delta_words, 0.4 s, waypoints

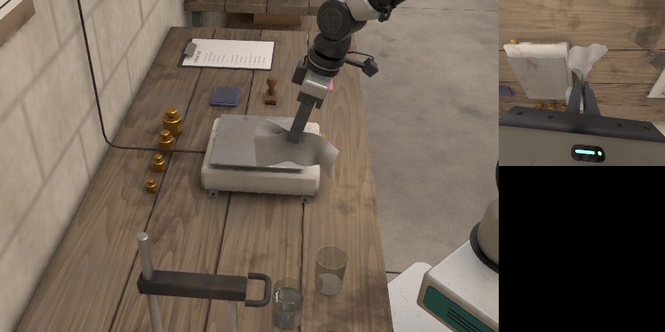R 93 644 954, -26 96 7, -25 1 -97, 7. Camera 1716, 0 60 80, 100 0 0

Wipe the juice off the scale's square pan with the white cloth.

R left 3 up 10 near 17 ccw 4 close 2
